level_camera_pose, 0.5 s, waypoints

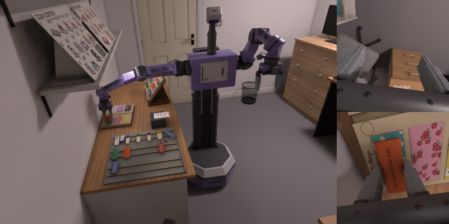R -531 821 1390, 0 100 0, 100 0 6, 38. L 473 473 1001, 0 100 0, 99 0 10, 94. Base. Camera 884, -4 51 86, 100 8 0
R367705598500600500600500506038 L618618500500600500599500510094 B500500500

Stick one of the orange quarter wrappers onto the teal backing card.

R367708597500600500600500507036
